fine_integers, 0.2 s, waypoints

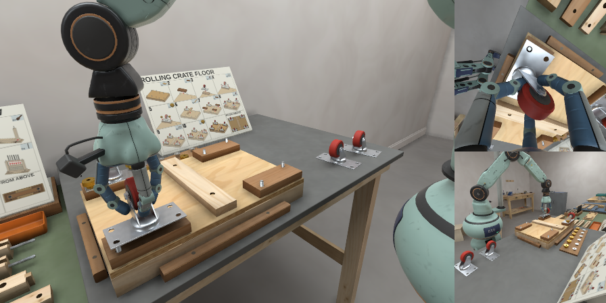R 308 441 117, 3 -1 -100, 100 0 3, 25, tips 0 -16 145, 21 10 146, -21 10 146. Base. Camera -70 522 352, 76 -53 -39, -59 -81 -5
30788,44100,11707,22002,22100,245,2544,0,-1617,14481,2055,997,14596,-2084,1006,14639,0,0,0

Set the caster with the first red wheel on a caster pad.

30787,44101,11107,22007,22105,251,1025,0,-1311,14356,365,748,13894,-292,669,13928,-9,-2,1
